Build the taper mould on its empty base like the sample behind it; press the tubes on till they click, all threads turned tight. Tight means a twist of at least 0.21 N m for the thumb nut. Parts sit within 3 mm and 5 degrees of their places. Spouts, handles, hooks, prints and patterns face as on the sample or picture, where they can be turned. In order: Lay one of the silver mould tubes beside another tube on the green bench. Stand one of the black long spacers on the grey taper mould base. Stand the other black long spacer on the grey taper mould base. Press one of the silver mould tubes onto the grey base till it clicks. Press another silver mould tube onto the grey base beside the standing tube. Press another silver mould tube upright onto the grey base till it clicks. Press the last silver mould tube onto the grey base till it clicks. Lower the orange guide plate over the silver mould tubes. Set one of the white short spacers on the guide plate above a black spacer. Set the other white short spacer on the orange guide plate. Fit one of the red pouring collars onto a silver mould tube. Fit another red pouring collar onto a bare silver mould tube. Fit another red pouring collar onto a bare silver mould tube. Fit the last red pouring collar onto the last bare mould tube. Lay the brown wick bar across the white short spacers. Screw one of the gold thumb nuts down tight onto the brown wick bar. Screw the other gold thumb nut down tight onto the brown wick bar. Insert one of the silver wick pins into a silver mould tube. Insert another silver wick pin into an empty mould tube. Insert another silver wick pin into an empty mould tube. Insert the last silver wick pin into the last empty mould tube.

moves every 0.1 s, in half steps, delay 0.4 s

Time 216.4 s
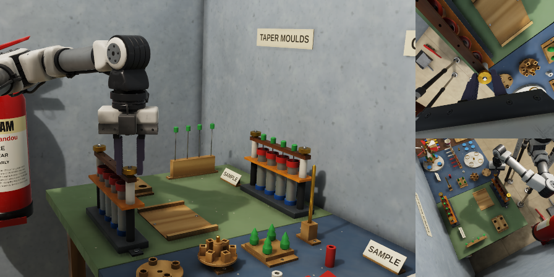C512 R460566467499600499599500486028e387520518

R500500500500618500500e502498498
R500500500500618500500
R500500500500618500500
R500500500502612500510
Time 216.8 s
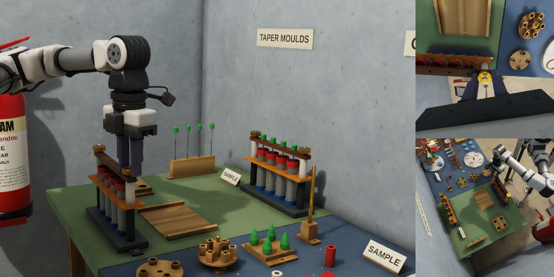C512 R461566467500600499557499418028e387520518

R500500500502576500500
R500500502500528500500
R500500502500464500500
R500500500500414500500
